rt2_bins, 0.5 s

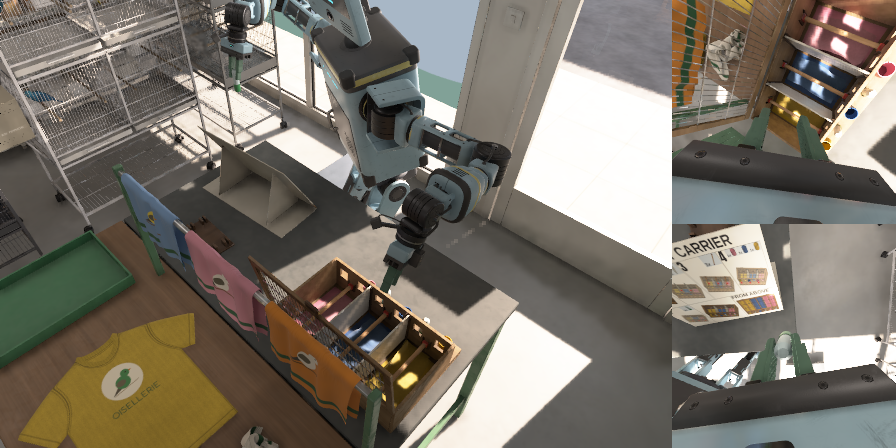R 396 -284 364, 22 16 -96, 58 -82 0, 21. L 209 733 319, 38 20 -90, -69 -58 -42, 39. Base. Camera 552 1358 1242, -22 -66 -72, -95 31 0

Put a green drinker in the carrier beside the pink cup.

0 128 128 128 128 128 128 216 146 107 128 128 128 123 165 125 144 133
